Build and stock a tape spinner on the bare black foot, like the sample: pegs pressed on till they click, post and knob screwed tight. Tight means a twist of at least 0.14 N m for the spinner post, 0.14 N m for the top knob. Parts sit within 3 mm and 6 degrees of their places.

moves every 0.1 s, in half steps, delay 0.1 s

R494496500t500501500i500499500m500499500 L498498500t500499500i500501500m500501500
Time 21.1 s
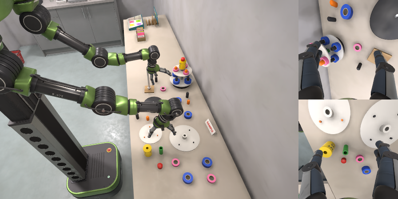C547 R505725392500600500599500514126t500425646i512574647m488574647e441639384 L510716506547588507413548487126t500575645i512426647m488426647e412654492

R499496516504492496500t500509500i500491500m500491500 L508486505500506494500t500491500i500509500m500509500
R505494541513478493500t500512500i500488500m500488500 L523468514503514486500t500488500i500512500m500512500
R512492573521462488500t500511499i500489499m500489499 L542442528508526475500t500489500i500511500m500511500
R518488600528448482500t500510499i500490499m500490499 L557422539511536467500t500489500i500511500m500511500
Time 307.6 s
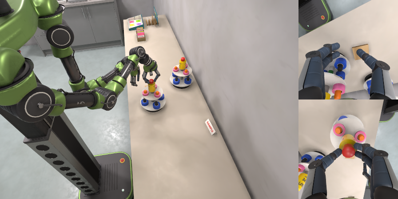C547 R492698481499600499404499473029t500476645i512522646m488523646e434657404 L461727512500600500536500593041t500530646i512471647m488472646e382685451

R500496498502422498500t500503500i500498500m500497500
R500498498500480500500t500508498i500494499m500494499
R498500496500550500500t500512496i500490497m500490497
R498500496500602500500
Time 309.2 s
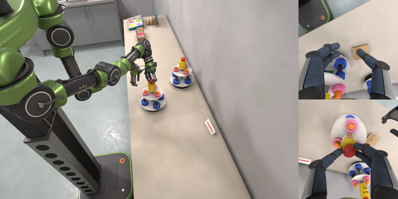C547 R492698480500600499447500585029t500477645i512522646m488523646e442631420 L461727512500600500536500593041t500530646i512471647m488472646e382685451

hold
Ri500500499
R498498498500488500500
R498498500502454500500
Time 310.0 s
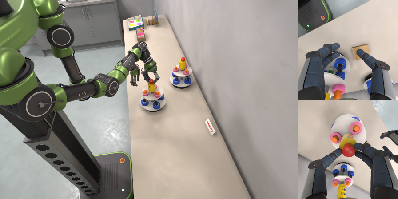C547 R492698481499600500412499547030t500476645i512522645m488523646e437644414 L461727512500600500536500593041t500530646i512471647m488472646e382685451

R498498496500364498500t500499500i500502501m500501500
R500498498500364500500
R500498498500366500500t500501501i500500501m500498500
R500498498502398498500t500501500i500499500
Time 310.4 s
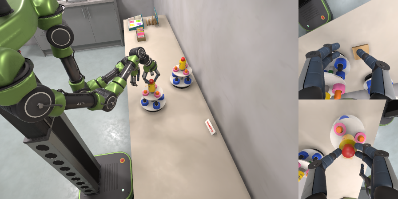C547 R492698481499600499406499465031t500475645i512524646m488524646e433658403 L461727512500600500536500593041t500530646i512471647m488472646e382685451

R500498498502440498500t500507498i500494498m500493498
R498498496502510500500t500514495i500489497m500489497
R498500496500574500500t500516494i500488496m500487496
R496498496500618500500i500490497
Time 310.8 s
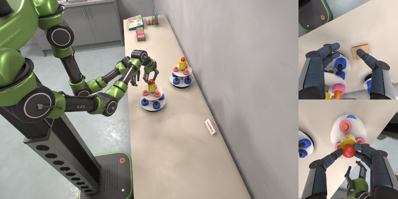C547 R492698481500600500418500443024t500479644i512519645m488520646e434661398 L461727512500600500536500593041t500530646i512471647m488472646e382685451

R496498498500634498500t500514495m500488496
R498498496500636498500
R498496496498636498500i500491498
R498496496498634498500
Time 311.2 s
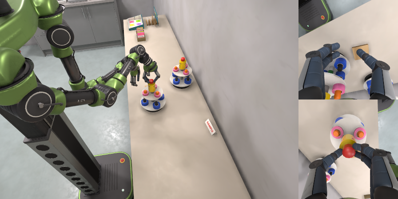C547 R492698481499600500402499519023t500479644i512519645m488520646e434654407 L461727512500600500536500593041t500530646i512471647m488472646e382685451

R498496498498630498500t500513496m500489497
R498496496498604498500t500506499i500496499m500494499
R498496494498566500500t500499500i500500499m500501500
R500496496500508500500t500499500i500502500m500502500
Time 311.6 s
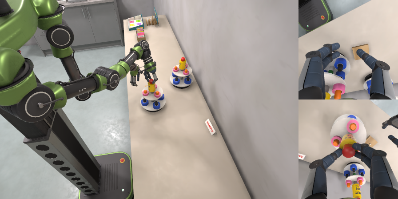C547 R492698481500600500439500580024t500479644i512519646m488520646e440636418 L461727512500600500536500593041t500530646i512471647m488472646e382685451

R500498496500450502500t500499500
R498498496500406502500
R496498496500382500500
R496498496500370498500t500500499i500499499
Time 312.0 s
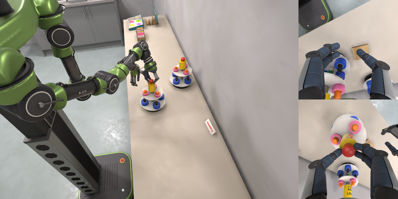C547 R492698481499600500418499557028t500477644i512521646m488522646e438641415 L461727512500600500536500593041t500530646i512471647m488472646e382685451

R498498496500364498500
R498498496500364498500
R500498498500364500500
R498498498502376498500t500497501i500503501m500501500
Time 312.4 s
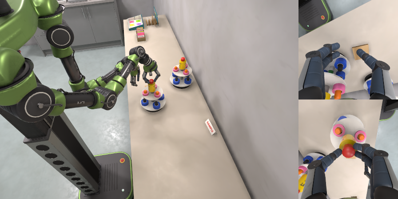C547 R492698481500600499403499478028t500476644i512521645m488522646e434657404 L461727512500600500536500593041t500530646i512471647m488472646e382685451

R500498498502412498500t500504500i500498500m500496499
R498498496502466498500t500511498i500492499m500491498
R498498498500538500500t500515495i500489497m500488497
R498500496500594502500
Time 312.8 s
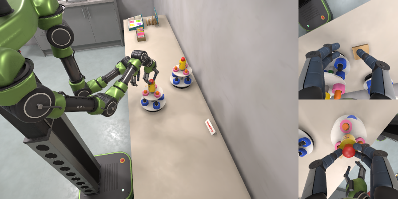C547 R492698481501600500422500437024t500479644i512519645m488520646e434662398 L461727512500600500536500593041t500530646i512471647m488472646e382685451

R498500498500626500500t500514495i500490497m500488496
R498498498500636498500
R498498496498638498500t500513496
R498498496498636498500
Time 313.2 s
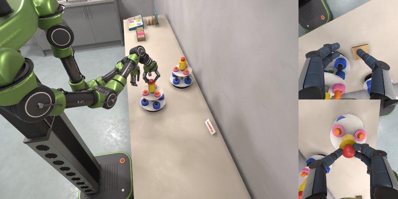C547 R492698481499600500400499506023t500479644i512519645m488520646e434656405 L461727512500600500536500593041t500530646i512471647m488472646e382685451

R498498496498630498500
R498498498498620498500t500511497i500491498m500489497
R498496496498590500500t500505499i500496499m500496499
R500496494498552500500t500499500i500501500m500501500
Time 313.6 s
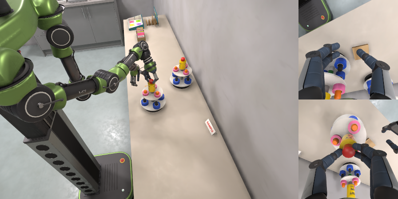C547 R492698481500600500433500574023t500479644i512518645m488519646e439639416 L461727512500600500536500593041t500530646i512471647m488472646e382685451

R500498496500494500500t500499500i500502500m500502500
R500498496500440500500
R498498496500400500500
R496498494500380500500
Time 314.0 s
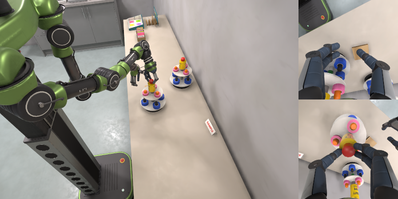C547 R492698481499600500427499568027t500477644i512521646m488521646e440637417 L462727512500600500536500593041t500530646i512471647m488472646e382685451

R496498496500370498500t500500499
R498498496500366498500i500499499
R498498498500364498500
R498498498500364500500
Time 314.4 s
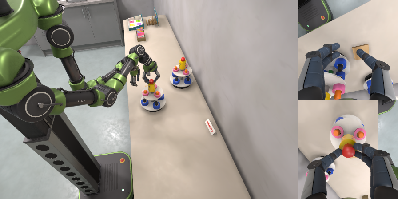C547 R492698481499600499400499495028t500476644i512521645m488522646e434654406 L461727512500600500536500593041t500530646i512471647m488472646e382685451

R498498498502382498500t500499501i500501501
R500496498502420498500t500506500i500496500m500495499
R500498496502480498500t500512497i500491498m500490497
R498500496500550500500t500514496i500489497m500489497
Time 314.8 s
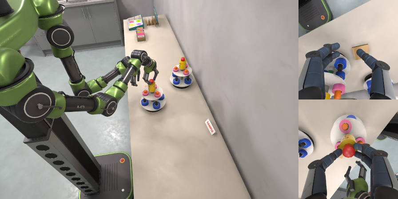C547 R492698481501600500423500436025t500478644i512520646m488520646e434661398 L462727512500600500536500593041t500530646i512471647m488472646e382685451

R498500496500602502500t500514495i500488496m500488496
R498498496500630500500i500489497m500488497
R498498496500636498500
R498498496498638498500
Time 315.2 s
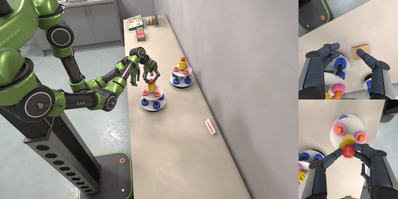C547 R492698481499600500401499490023t500479644i512519646m488519646e434658403 L461727512500600500536500593041t500530646i512471647m488472646e382685451

R498498496498634498500
R498498496498626500500
R498498496498614498500t500510497i500492498m500491498
R498496496498582498500t500503499i500497499m500497499
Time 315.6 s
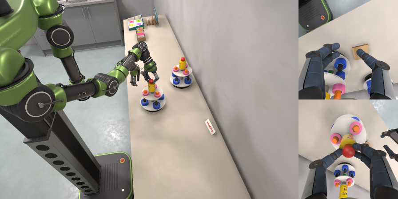C547 R492698481499600500424499565023t500479644i512519646m488519646e437643414 L461727512500600500536500593041t500530646i512471647m488472646e382685451

Rt500499500i500501500m500501500
R500498496500484500500t500498500i500502500m500502500
R500498496502436502500
R498498496502404500500
